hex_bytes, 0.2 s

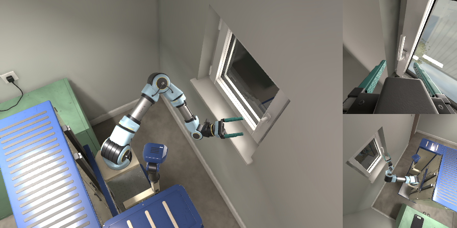R 377 1389 676, 86 -50 -9, 12 3 99, 80. Camera 2576, 1 88 47, 100 -1 0

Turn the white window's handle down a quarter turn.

7CE8077B57FF80080001A
